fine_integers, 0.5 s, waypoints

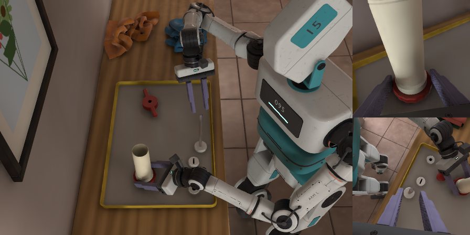R 310 -219 234, 8 38 -92, 98 -21 0, 36. L 563 -191 27, 49 -71 -50, -82 -57 0, 84. Base. Camera 825 652 1410, -28 -57 -77, -88 48 -4
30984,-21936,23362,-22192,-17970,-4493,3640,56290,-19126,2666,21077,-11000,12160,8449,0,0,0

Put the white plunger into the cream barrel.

31467,-19872,18154,-22218,-17949,-4503,3640,56403,-19157,2523,21122,-11005,12140,7453,-2,-1,-1
